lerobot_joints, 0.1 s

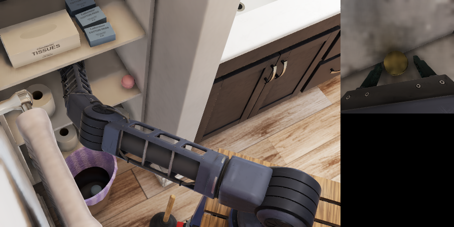R joints 8 100 -52 53 36 -3 37, 1001 -679 518, 45 -70 -55, -84 -54 0, 82. Camera 420 340 2010, 5 -51 -86, -96 -26 10
{"j1.pos": 8.2, "j2.pos": 100.2, "j3.pos": -52.1, "j4.pos": 53.1, "j5.pos": 35.8, "j6.pos": -3.2, "j7.pos": 37.0, "grip.pos": 74}

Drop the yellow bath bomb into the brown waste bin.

{"j1.pos": 8.2, "j2.pos": 100.2, "j3.pos": -52.0, "j4.pos": 53.2, "j5.pos": 35.8, "j6.pos": -3.2, "j7.pos": 37.0, "grip.pos": 47}
